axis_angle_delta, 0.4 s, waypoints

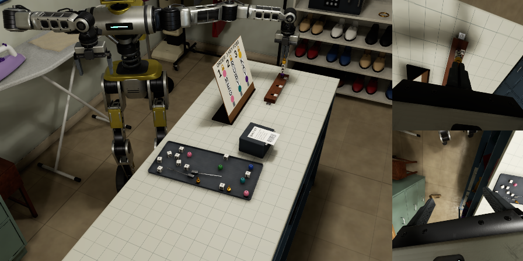R 357 -69 332, 0 0 -100, 0 100 0, 110. L -32 776 155, 0 0 -100, 40 92 0, 3. Base. Camera 1679 347 1113, -77 -2 -64, 1 100 -4

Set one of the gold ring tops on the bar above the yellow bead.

left position: 0.0 0.0 -0.4; rotation: 0.00 0.00 -1.00 11.5; gripper: 0.0
base: 0.0 0.0 0.0
